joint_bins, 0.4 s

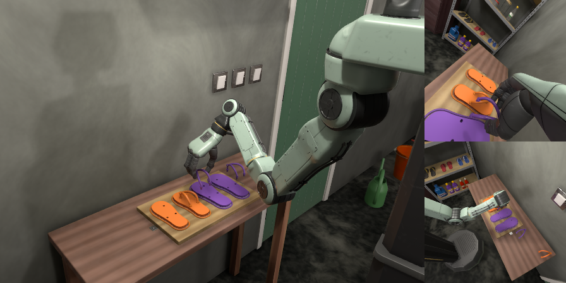R joints 28 26 94 41 -112 -83, 600 -141 939, 14 -6 -99, 32 95 -1, 39, tips 20 25 148, 30 87 150, 8 79 150, -14 52 67. Torso joints 664. Camera -122 769 1616, 54 -73 -43, -79 -62 5

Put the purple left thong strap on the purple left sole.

141 132 102 125 134 100 54 128 128 128 128 128 128 128 128 128 128 128 128 128
